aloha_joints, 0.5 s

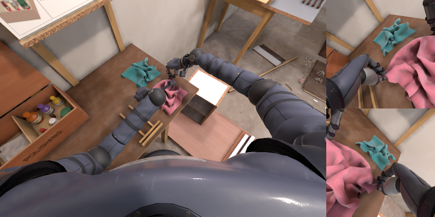R joints 48 27 -66 66 74 -42 -30, 609 -108 39, 1 2 -100, 58 81 3, 0, tips 15 36 125, 24 49 125, 7 49 126, -10 42 56, -22 42 51. L joints 13 2 -47 96 -27 -98 79, 457 47 43, 1 1 -100, -79 -61 -2, 0, tips 14 -39 125, 24 -50 125, 6 -48 126, -10 -42 56, -22 -41 51. Torso joints 804. Base. Head -6 66. Camera 109 -6 692, 41 -4 -91, -10 -100 0
[0.229, 0.034, -0.823, 1.669, -0.474, -1.712, 1.378, 0.00, 0.014, -0.039, 0.125, 0.024, -0.050, 0.125, 0.006, -0.048, 0.126, -0.010, -0.042, 0.056, -0.022, -0.041, 0.051, 0.843, 0.480, -1.149, 1.149, 1.298, -0.737, -0.520, 0.00, 0.015, 0.036, 0.125, 0.024, 0.049, 0.125, 0.007, 0.049, 0.126, -0.010, 0.042, 0.056, -0.022, 0.042, 0.051, 0.804, 0.000, 0.000, 0.000, -0.100, 1.149]

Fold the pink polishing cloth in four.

[0.245, 0.076, -0.850, 1.792, -0.449, -1.766, 1.296, 0.00, 0.016, -0.054, 0.120, 0.022, -0.043, 0.123, 0.006, -0.042, 0.123, -0.010, -0.042, 0.056, -0.021, -0.041, 0.051, 0.832, 0.585, -1.138, 1.363, 1.150, -0.748, -0.240, 0.00, 0.016, 0.050, 0.121, 0.022, 0.045, 0.124, 0.006, 0.042, 0.122, -0.010, 0.043, 0.056, -0.021, 0.041, 0.051, 0.804, 0.000, 0.000, 0.000, -0.100, 1.149]
